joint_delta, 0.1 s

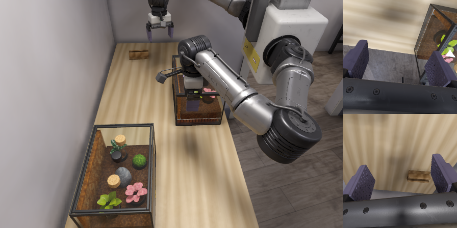R joints 106 39 -94 107 103 -92 -41, 489 -152 247, 0 0 -100, 94 34 0, 94. L joints 101 69 -83 128 103 -101 -120, 384 311 247, 0 0 -100, 0 -100 0, 94. Torso joints 241. Base. Camera 468 895 739, -2 -72 -70, -100 3 0

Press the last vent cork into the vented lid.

done
